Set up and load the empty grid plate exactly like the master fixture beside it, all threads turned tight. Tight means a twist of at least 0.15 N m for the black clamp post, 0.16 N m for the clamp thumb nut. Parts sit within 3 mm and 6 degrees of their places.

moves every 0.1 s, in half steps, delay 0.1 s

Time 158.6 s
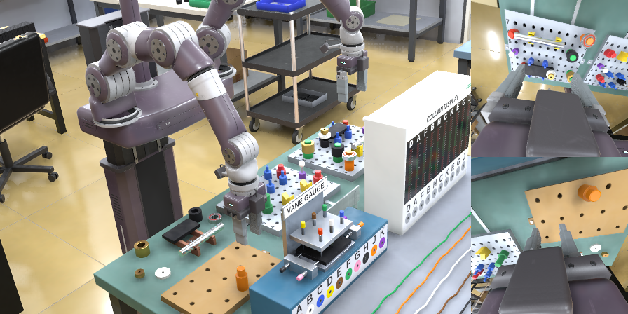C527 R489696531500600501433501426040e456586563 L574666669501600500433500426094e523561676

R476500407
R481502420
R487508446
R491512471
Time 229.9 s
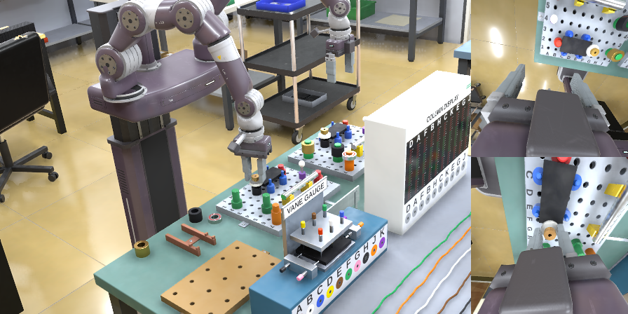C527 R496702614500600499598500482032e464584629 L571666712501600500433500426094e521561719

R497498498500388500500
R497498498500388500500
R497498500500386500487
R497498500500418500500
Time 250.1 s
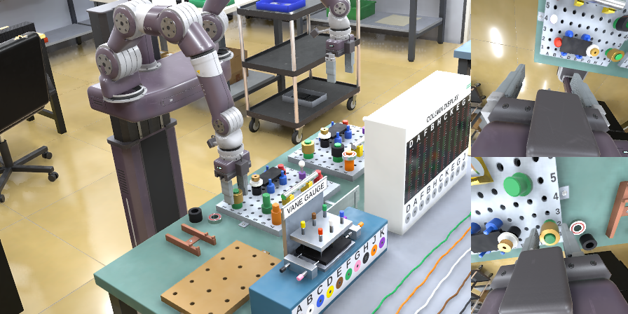C527 R481706598501600501432501426046e457586616 L571666712501600500433500426094e521561719

hold
R497498500
R497496500
R497484500
R496470499
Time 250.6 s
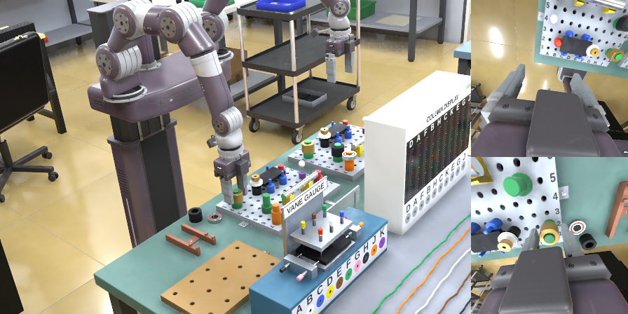C527 R481705598501600501432501426046e456584616 L571666712501600500433500426094e521561719

R482460497
R465456494
R437470492
R415490488499500502508
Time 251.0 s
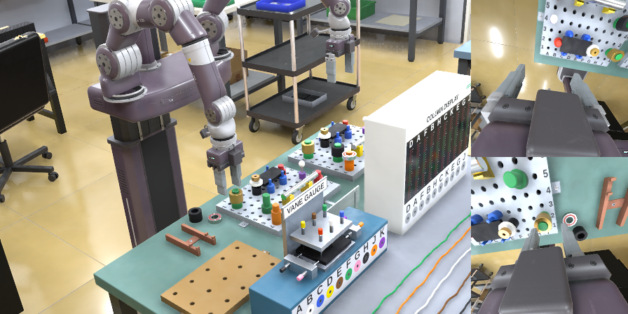C527 R474697597501600501432501426046e450576616 L571666712501600500433500426094e521561719

R407504485
R409516486
R429532489
R449544493
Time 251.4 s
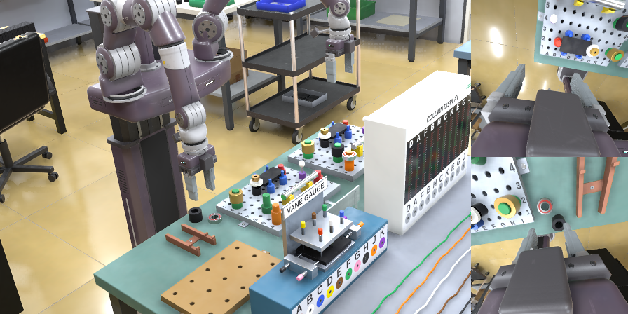C527 R455700594501600500433501426054e441577611 L571665712501600500433500426094e521561719

R472542497499500502500
R488530499
R497514500
hold
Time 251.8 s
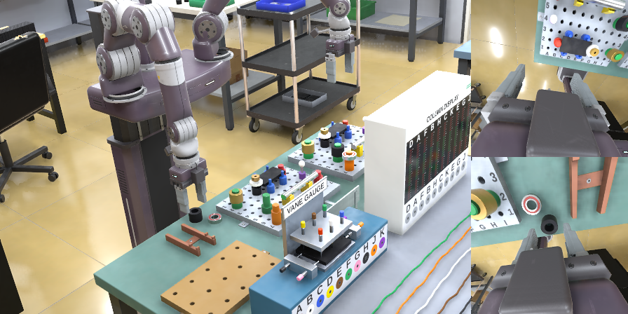C527 R452707593500600500433500426054e441582607 L571666712501600500433500426094e521561719

hold
hold
R497516500
R498534499
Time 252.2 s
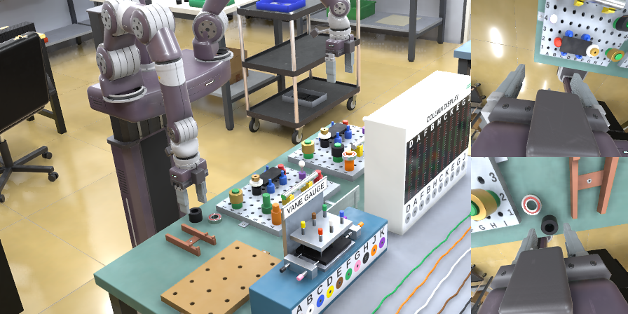C527 R452709593500600500433500426054e442584607 L571665712501600500433500426094e521561719

R500536500
R500526500
R497514500
hold
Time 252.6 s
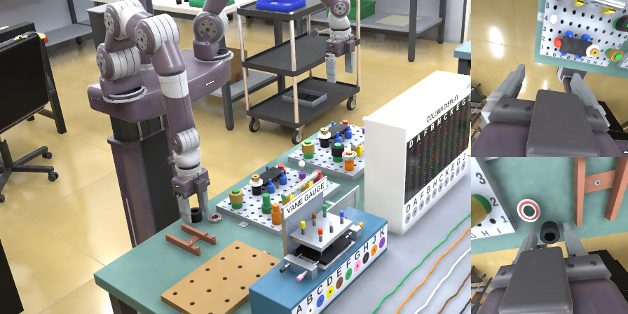C527 R452715593500600500433500426054e443589605 L571666712501600500433500426094e521561719

hold
R499498502500500500478
hold
hold
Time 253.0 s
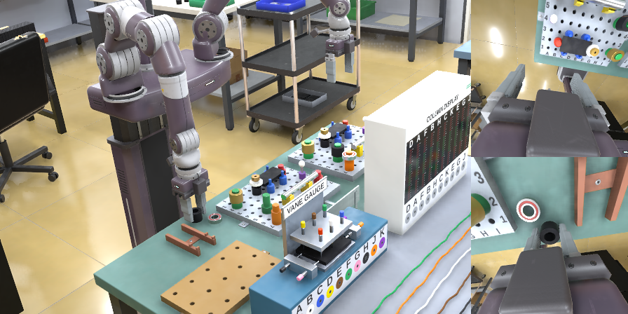C527 R452715593500600500433500426037e443589605 L571666712501600500433500426094e521561719

hold
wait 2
R497482500
R502460501
R513438499
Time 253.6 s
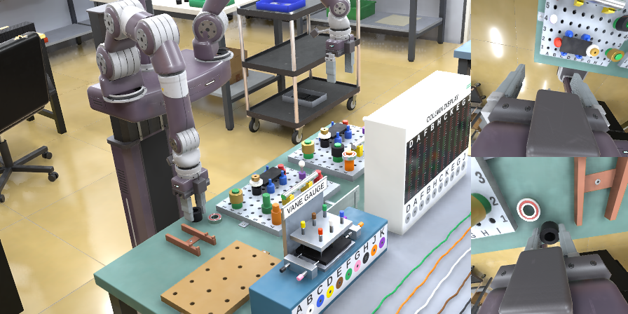C527 R453711593500600500433500426037e443585606 L571666712501600500433500426094e521561719

R530424497
R555430495
R581444494
R596464493
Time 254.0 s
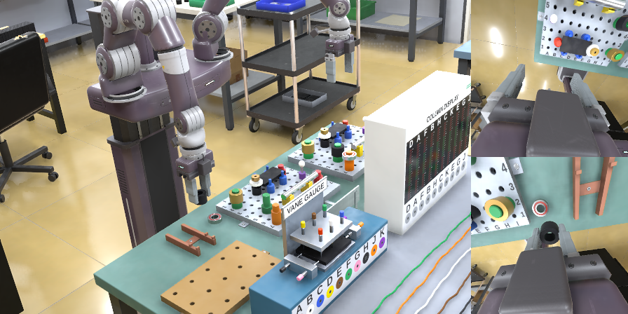C527 R462698593500600499432500426037e445575613 L571665712501600500433500426094e521561719

R603480490
R603492490
R602498492
R596500493
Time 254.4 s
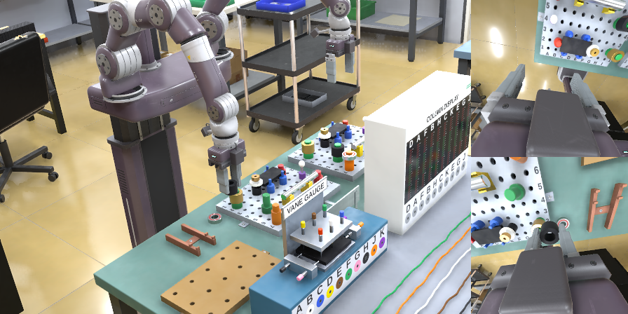C527 R485694591499600500433499426037e455580616 L571666712501600500433501426094e521561719

R583502493500498500500
R557506496
R532512496
R511508498
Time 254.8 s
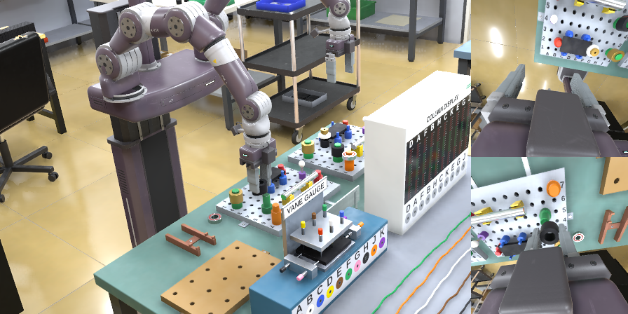C527 R501695589498600500433499426037e462587616 L572666712501600500433500426094e521561719

R501502498
hold
hold
hold
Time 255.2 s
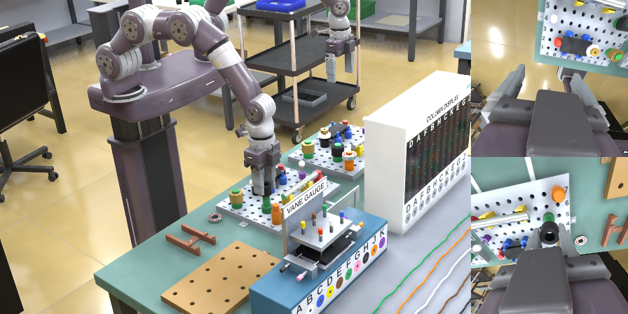C527 R502696589499600500433499426037e462588616 L571666712501600500433500426094e521561719

R500502500
R500508500
R499508502
R497508500
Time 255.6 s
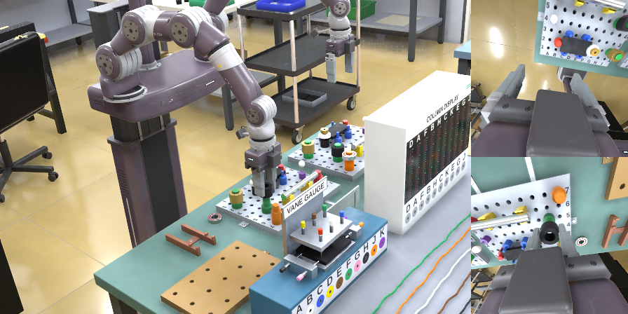C527 R502698589499600500433499426037e463589616 L571666712501600500433500426094e521561719

R497508500
R497508500
R498508499
R498508499
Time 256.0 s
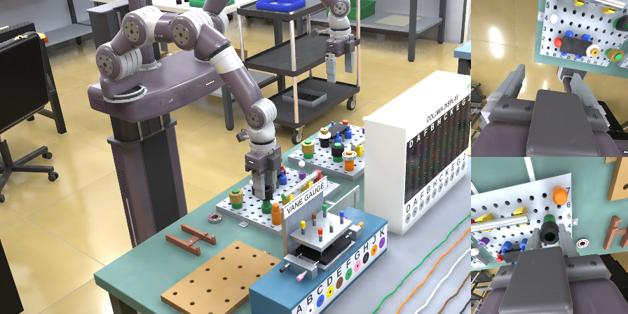C527 R502700589499600500433499426037e463591616 L571666712501600500433500426094e521561719

R497506500
R497506500
R497508500
R497508500
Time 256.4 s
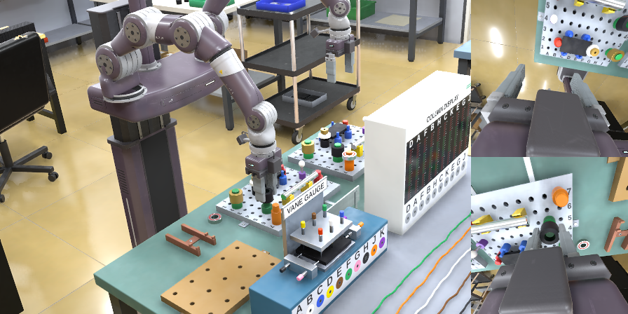C527 R502702589499600500433499426037e464592615 L571666712501600500433500426094e521561719

R497508500
R497508500
R497508500
R498506499
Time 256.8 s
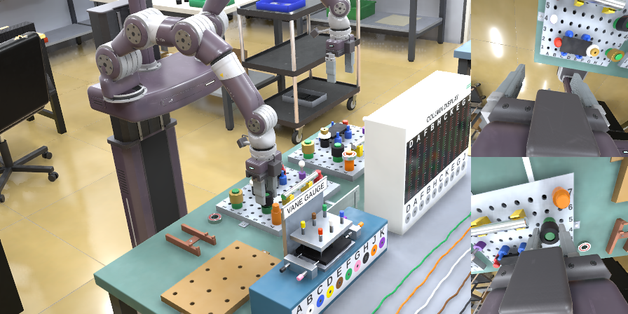C527 R502704589499600500433499426037e464594615 L571666712501600500433500426094e521561719

R498508499
R497508500501500498510
hold
hold
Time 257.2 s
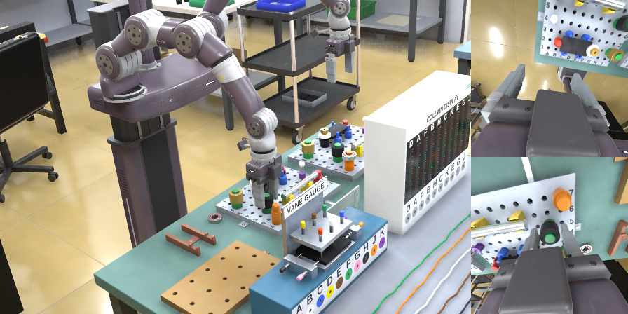C527 R502706589499600501433500426047e464596615 L571666712501600500433500426094e521561719

hold
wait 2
R497484500
R494470501500504500500
R477460501500516500500
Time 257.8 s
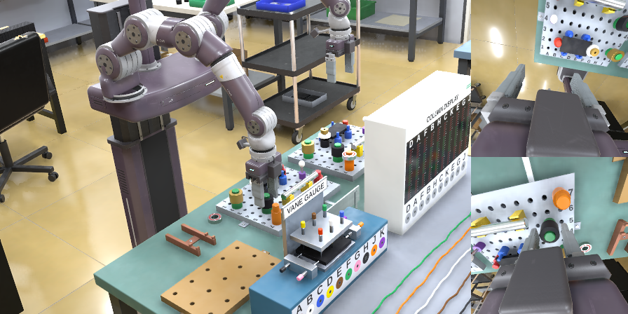C527 R502703589500600500432500427047e464593615 L571666712501600500433500426094e521561719

R457458501500530500500
R432470503498550499500
R412486503499568502509
R404496503499576502500
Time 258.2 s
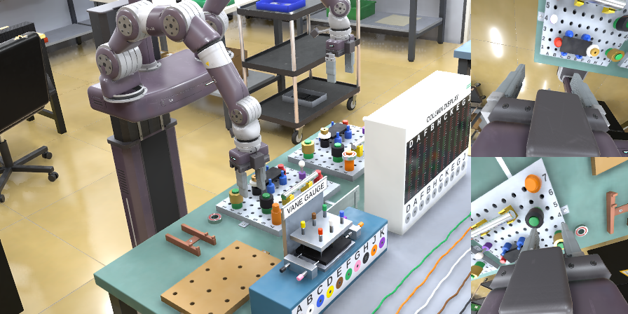C527 R488696590500600500410500456056e456582615 L571666712501600500433500426094e521561719

R404502503499578502500
R404516503499578502500
R414530503499572502500
R444546502500546500500
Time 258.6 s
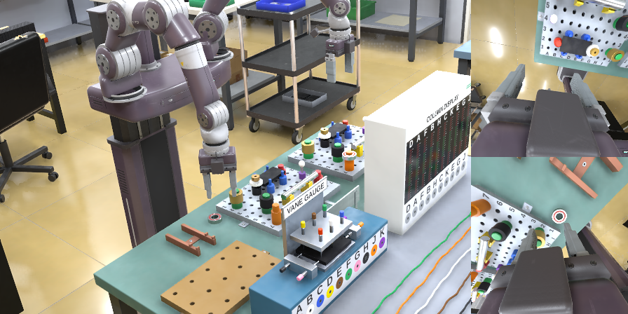C527 R468700590500600499401500513056e448579612 L571666712501600500433500426094e521561719

R477556501500520500500
R493548500
R497532500
R497514500
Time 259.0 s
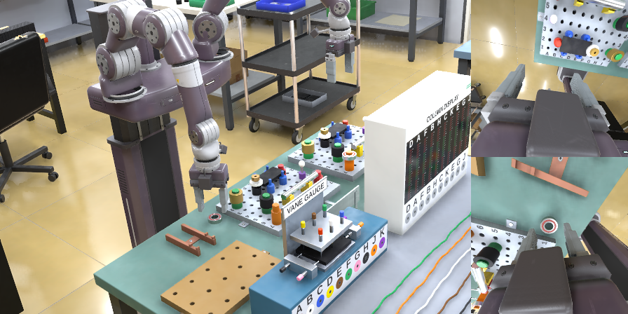C527 R465711590499600500402500522056e449587608 L571666712501600500433500426094e521561719

hold
hold
hold
R502512501
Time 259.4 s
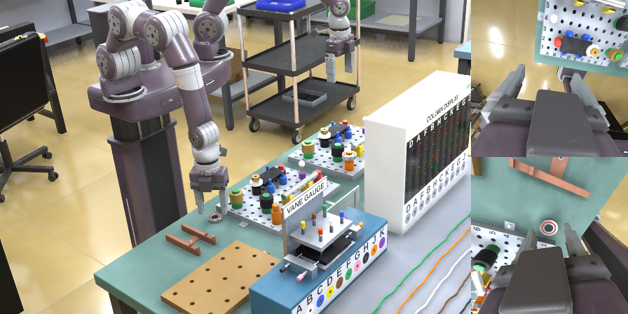C527 R465711590500600499402500522056e449588608 L571665712501600500433500426094e521561719

R502526501
R500526500
R499520502
R499510502
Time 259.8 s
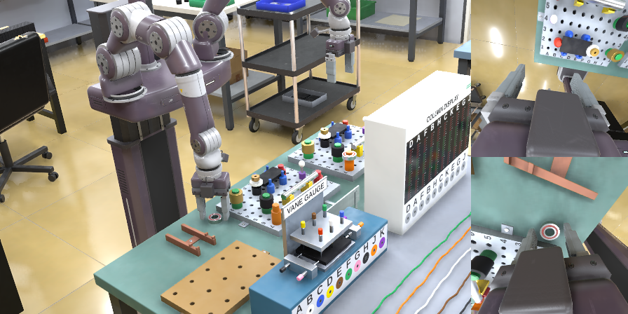C527 R466717590499600499402500522056e451593607 L571666712501600500433500426094e521561719

hold
hold
R497498500500500500460
R497498500500500500460
R498498499500500500460
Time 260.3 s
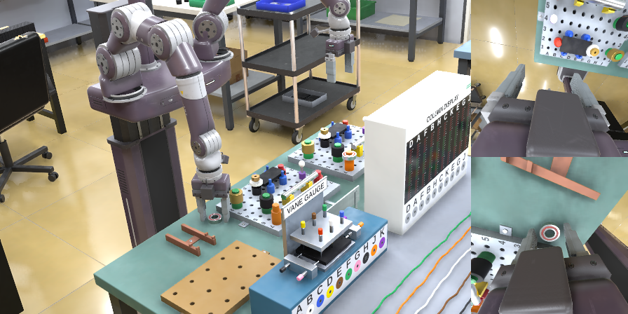C527 R466717591499600499402500522040e451593607 L571666712501600500433500426094e521561719

R498498499500500500490
R497498500500500500490
R497498500500500500490
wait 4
R499480502
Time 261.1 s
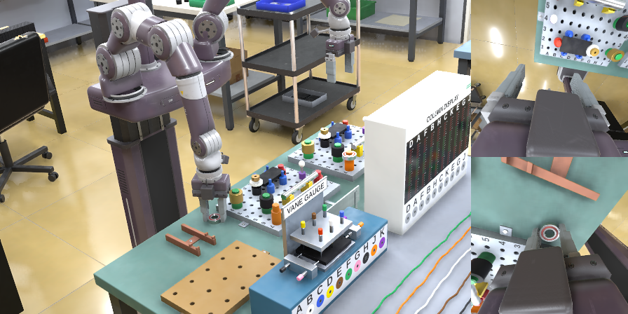C527 R466717590499600499402499522038e451593607 L571666712501600500433500426094e521561719

R502458501498498499500
R510438497500492500500
R521426491502484501500
R542428483502464501500
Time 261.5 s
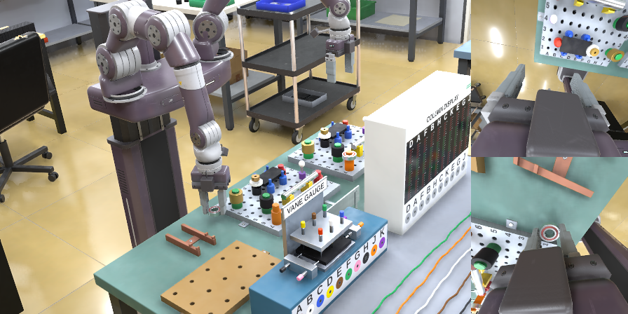C527 R468707590500600499402500517038e449583610 L571666712501600500433500426094e521561719

R561442477500446500500
R575460470500440500500
R582478468501440498500
R588490467501440498500
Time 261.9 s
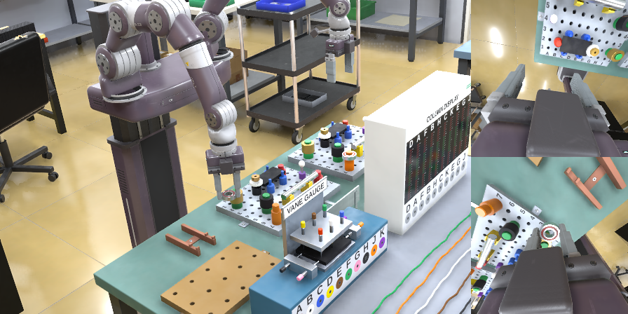C527 R482695584499600499403499477038e454582612 L571666712501600500433500426094e521561719

R585498467498440499500
R582500468498442499500
R574500472500448497500
R551506480500462497500
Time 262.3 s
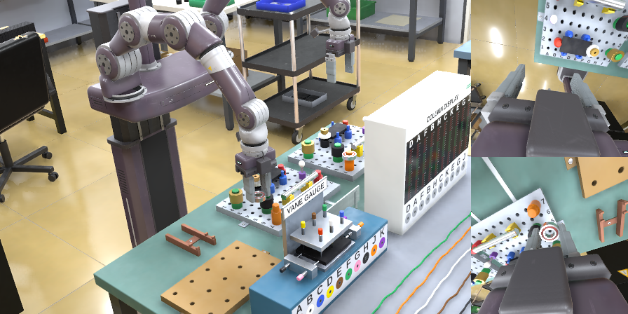C527 R501695577499600499422499437038e462593610 L571666712501600500433500426094e521561719

R528512488500478497500
R509510494500490497500
R498502499498498499500
R497498500
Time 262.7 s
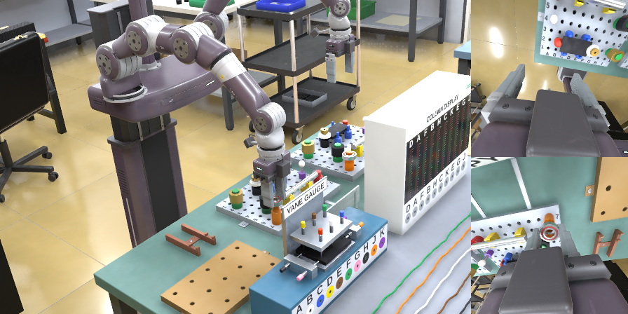C527 R507697575500600499433499426038e463597610 L571666712501600500433500426094e521561719

hold
hold
R498502499
R500506497
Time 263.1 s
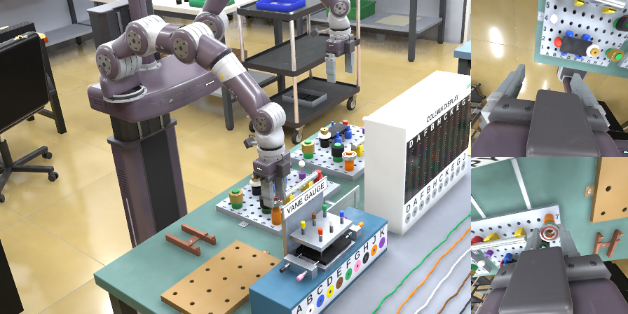C527 R507697575500600498433499426038e464598610 L571666712501600500433500426094e521561719

R498508499
R497510500
R497510500
R497510500
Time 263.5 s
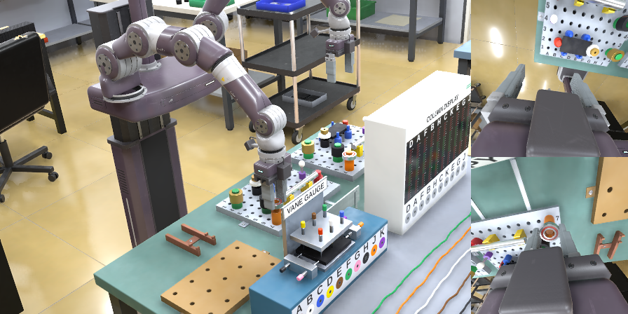C527 R508699574500600498433499426038e464600609 L571666712501600500433500426094e521561719

R497508500
R497508500
R497508500
R497508500500500500511
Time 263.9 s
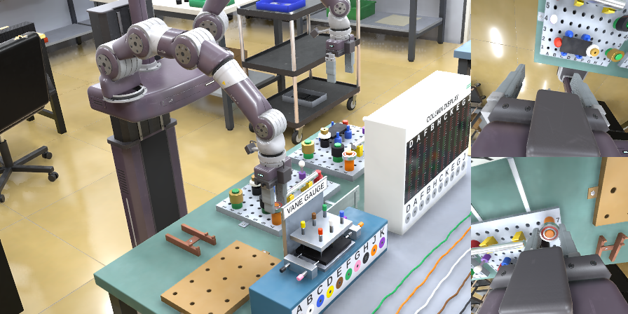C527 R508702574500600498433499426038e464601609 L571666712501600500433500426094e521561719

R497504500
hold
hold
R497482500
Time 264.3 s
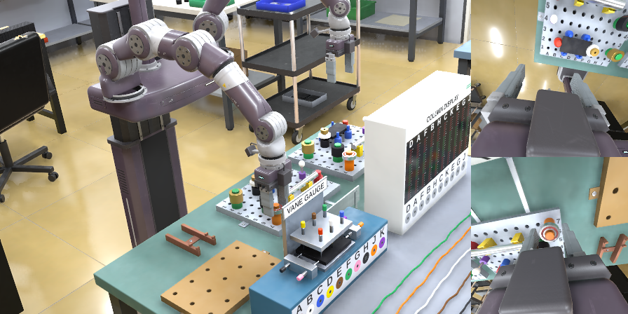C527 R508703574500600498433499426049e464602609 L571666712501600500433500426094e521561719

R497464500
R496442502
R494424508
R492414529
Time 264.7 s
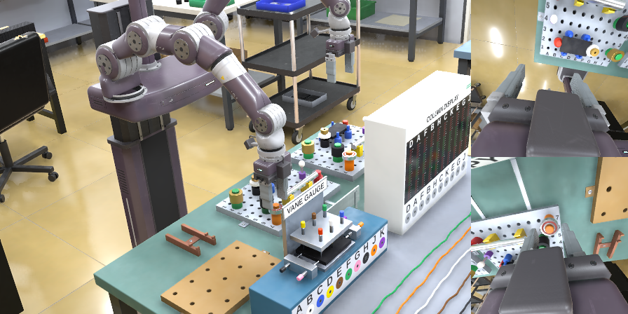C527 R507694575501600498433499426049e462592611 L571666712501600500433500426094e521561719

R488414551502500501540
R483424572502500501540
R479438584502500501540
R478446583503500500511
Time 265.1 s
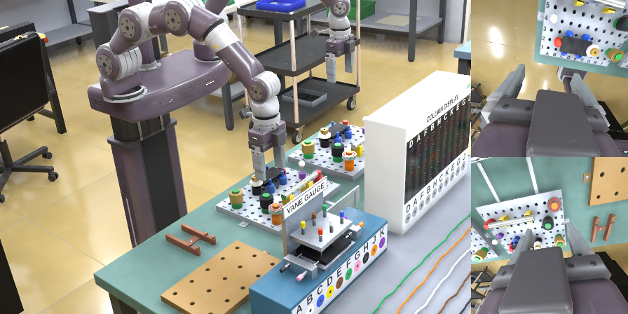C527 R505676587501600498433499426092e458575621 L571666712501600500433500426094e521561719

R480454572504500501500
R486466554
R490478535
R493490517
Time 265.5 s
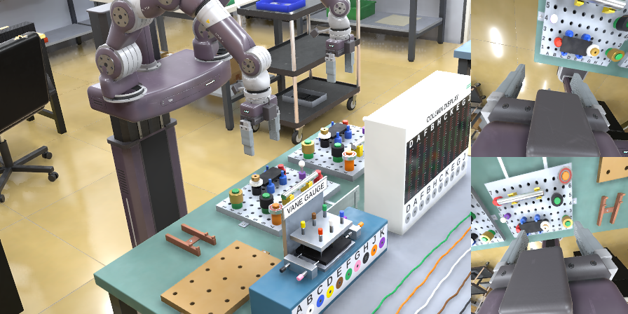C527 R502667601501600499433500426094e454566628 L571666712501600500433500426094e521561719

hold
hold
R497498500
hold
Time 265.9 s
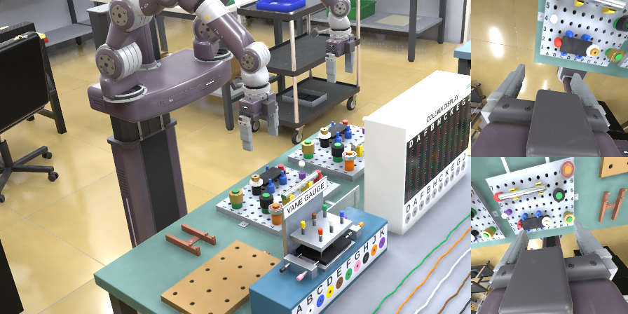C527 R502667602500600500433500426094e454566629 L571666712501600500433500426094e521561719

hold
hold
hold
hold
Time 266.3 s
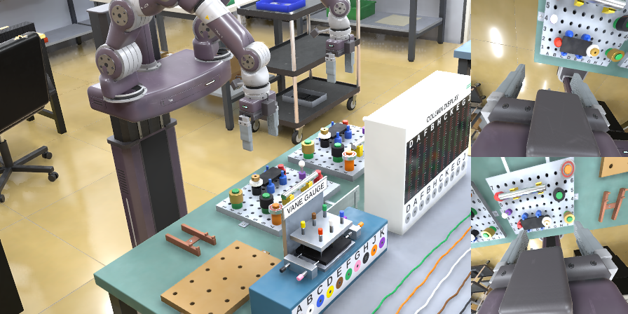C527 R502667602500600500433500426094e454566629 L571666712501600500433500426094e521561719

hold
hold
hold
hold
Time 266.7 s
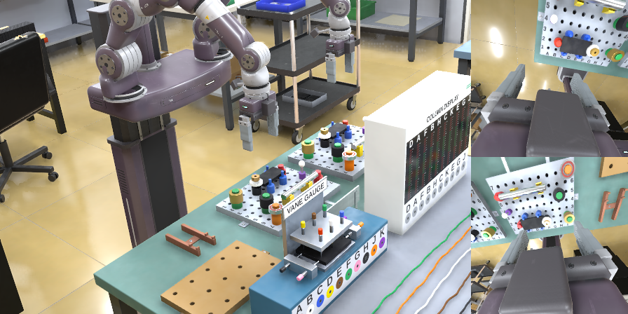C527 R502667602500600500433500426094e454566629 L571666712501600500433500426094e521561719

done
